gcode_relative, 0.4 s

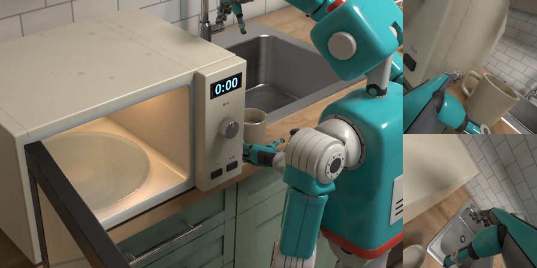R 416 10 300, 0 0 -100, 100 0 0, 63, tips 10 -8 81, 14 69 82, 3 70 83, -8 70 80, -19 69 68. L 319 9 55, 80 -60 -10, -60 -80 1, 63, tips 10 24 69, 14 -89 70, 3 -88 71, -8 -88 68, -20 -83 55. Camera -562 932 847, 65 -56 -52, -65 -76 1

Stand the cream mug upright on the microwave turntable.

T1 G91 G1 X0.0 Y-0.3 Z0.0
T2 G91 G1 X0.8 Y0.4 Z-1.3 A0.5 B0.2 C0.8 S63.4
